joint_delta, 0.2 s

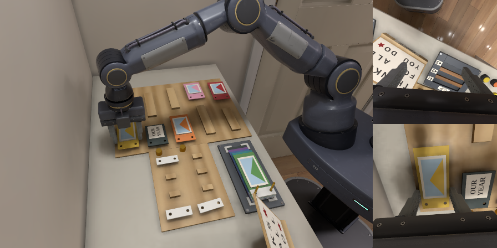R joints 20 51 4 51 -23 74 -82, 599 -425 18, 0 0 -100, -94 35 0, 57. L joints -15 19 0 86 -20 81 19, 460 183 196, 0 0 -100, 0 100 0, 110. Torso joints 415. Base. Camera 747 60 551, -42 -58 -70, -83 56 3

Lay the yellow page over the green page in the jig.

R496492501493501516499495 B500500500
